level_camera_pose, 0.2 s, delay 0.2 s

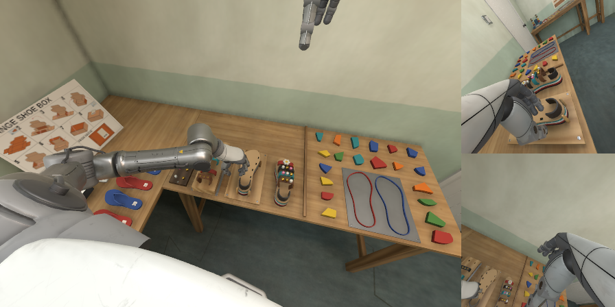R 139 139 399, 0 100 0, 41 0 91, 104, tips 9 -10 133, 25 112 135, 7 113 135, -11 113 131. L 17 656 419, 1 100 2, -99 1 -17, 28, tips 15 -28 134, 25 -73 135, 7 -73 135, -11 -44 71. Base. Head 24 52. Camera 762, 0 79 62, 100 0 0
R535535350500600500541500591104t500500500i500500500m500500500r500500500 L504664355501600502401501483028t500500500i500500500m500500500r500500500 B500500500 E500500

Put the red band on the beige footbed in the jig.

L497664358501600503411503455012t501493499i500504499m500505499
